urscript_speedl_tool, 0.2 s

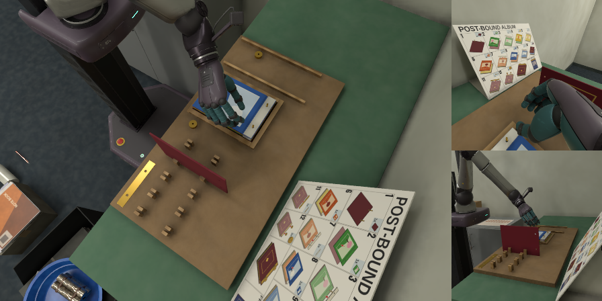R 13 552 299, 54 81 -23, -17 -16 -97, 27, tips 15 25 124, 21 66 126, 4 68 125, -12 68 122, -28 69 109. Base. Camera 702, -4 94 34, 100 4 0

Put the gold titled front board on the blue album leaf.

speedl(in_tool([-0.168, 0.072, -0.105, -0.92, 1.03, 1.07]), a=5)
rq_move(191)
set_thumb([0.005, 0.012, -0.002])
set_index([0.000, -0.011, -0.002])
set_middle([0.000, 0.000, 0.000])
set_ring([0.000, 0.000, 0.000])
set_little([0.000, 0.000, 0.000])
set_base([0.000, 0.000, 0.00])
